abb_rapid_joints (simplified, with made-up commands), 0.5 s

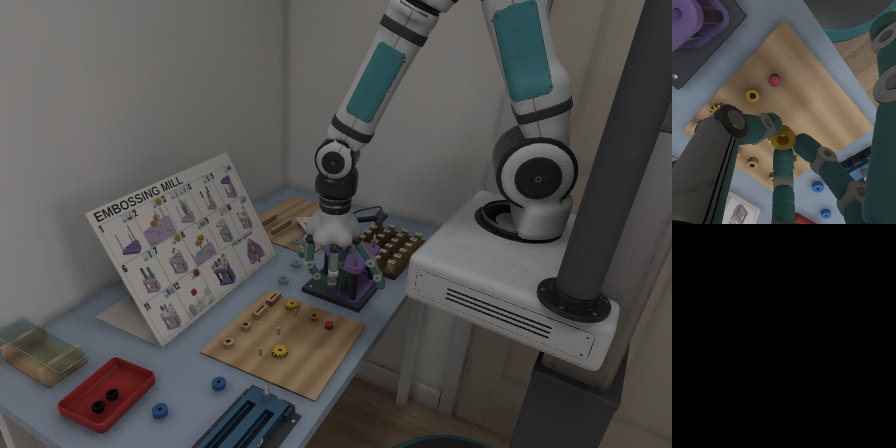R joints -21 14 142 1 23 -70, 360 119 152, 0 0 -100, -1 100 0, 17, tips 0 -17 146, 95 -31 142, 9 13 147, -10 13 147, -95 -31 143. Torso joints 721. Base. Camera -65 792 686, 47 -75 -46, -83 -55 5
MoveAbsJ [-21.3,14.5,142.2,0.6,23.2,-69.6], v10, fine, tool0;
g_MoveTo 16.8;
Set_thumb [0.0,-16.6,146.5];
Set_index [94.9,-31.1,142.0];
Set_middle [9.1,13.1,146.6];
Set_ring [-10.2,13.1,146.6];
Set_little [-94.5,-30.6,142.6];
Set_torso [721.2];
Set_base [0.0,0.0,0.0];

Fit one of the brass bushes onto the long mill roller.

MoveAbsJ [-0.1,9.2,140.2,0.1,31.0,-79.4], v300, fine, tool0;
g_MoveTo 1.6;
Set_thumb [0.0,-10.5,143.5];
Set_index [94.2,-31.1,142.3];
Set_middle [6.6,9.2,144.6];
Set_ring [-7.8,8.5,144.0];
Set_little [-93.5,-30.6,142.6];
